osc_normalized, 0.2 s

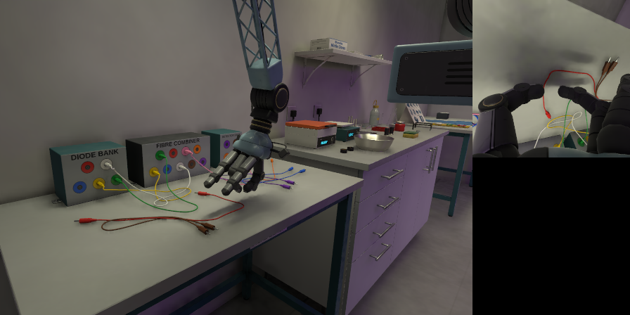R 545 104 46, 10 28 -95, -9 96 28, 23, tips 0 -24 158, 30 124 157, 0 22 160, -30 122 159. Camera 68 702 330, 62 -74 -24, -76 -65 2

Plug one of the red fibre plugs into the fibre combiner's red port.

[0.167, 0.037, 0.070, -0.043, -0.070, 0.069, 0.70, 0.000, 0.000, 0.000, 0.000, 0.000, 0.000, 0.000, 0.000, 0.000, 0.000, 0.000, 0.000]
